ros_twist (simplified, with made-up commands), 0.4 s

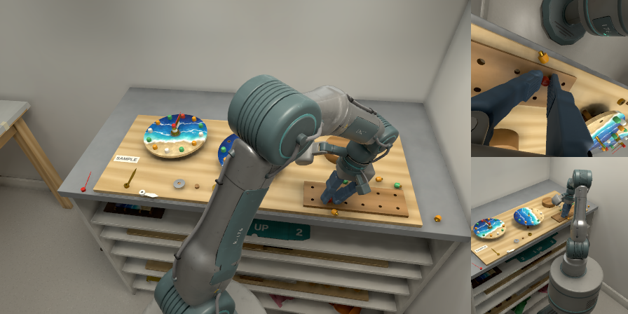R 408 -264 41, -6 29 -95, -16 94 30, 14. Base. Camera -201 -171 789, 68 19 -71, 21 -98 -5

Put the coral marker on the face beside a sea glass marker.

twist: {linear: {x: 0.047, y: 0.098, z: 0.138}, angular: {x: -0.16, y: -0.16, z: 0.70}}
gripper: {position: 0.011}
cmd_vel: {linear: {x: 0.000, y: 0.000}, angular: {z: 0.000}}
